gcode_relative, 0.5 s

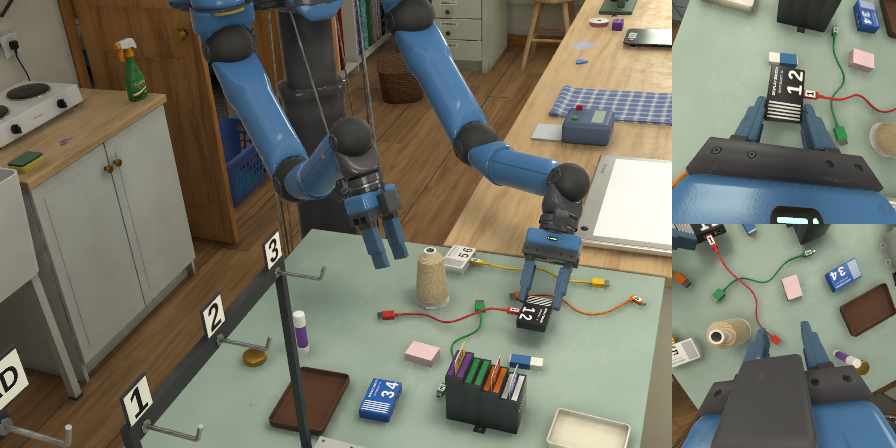R 706 -38 150, 45 13 -88, 59 -79 18, 47. L 798 207 56, 53 -49 -69, -65 -76 3, 50. Base. Camera 1882 -352 916, -86 16 -49, 24 97 -9

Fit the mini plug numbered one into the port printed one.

T2 G91 G1 X4.8 Y17.6 Z-28.0 A-0.1 B0.1 C1.2 S39.2
